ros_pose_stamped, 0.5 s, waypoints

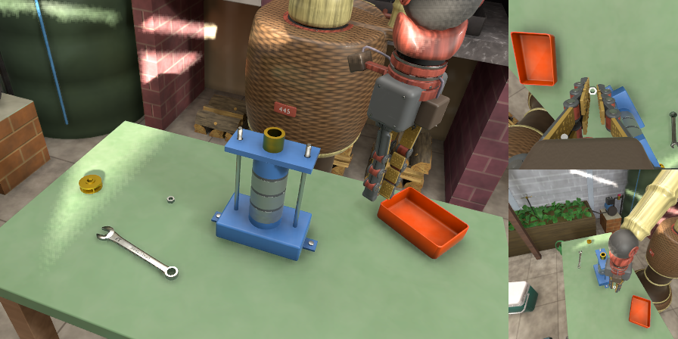R 575 293 159, -1 -1 -100, 93 -36 -1, 12. Camera 1091 317 547, -72 -31 -62, -44 89 6
pose: {position: {x: 0.5754, y: 0.2925, z: 0.1589}, orientation: {x: 0.824, y: 0.566, z: -0.009, w: 0.001}}
gripper: {position: 0.0119}

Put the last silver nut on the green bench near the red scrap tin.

pose: {position: {x: 0.5710, y: 0.3184, z: 0.0495}, orientation: {x: 0.663, y: 0.749, z: -0.003, w: -0.003}}
gripper: {position: 0.0087}
